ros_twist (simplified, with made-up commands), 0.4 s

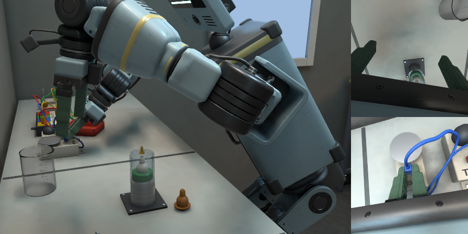R 593 126 925, 66 23 -71, 33 -94 0, 10. L 482 469 1076, 17 1 -99, 0 -100 -1, 110. Base. Camera 295 1112 1273, -2 -96 -29, -100 2 1

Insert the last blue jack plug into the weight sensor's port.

right_twist: {linear: {x: 0.002, y: 0.000, z: -0.034}, angular: {x: -0.02, y: 0.05, z: 0.00}}
right_gripper: {position: 0.000}
left_twist: {linear: {x: 0.000, y: 0.000, z: 0.000}, angular: {x: 0.00, y: 0.00, z: 0.00}}
left_gripper: {position: 0.110}
cmd_vel: {linear: {x: 0.000, y: 0.000}, angular: {z: 0.000}}
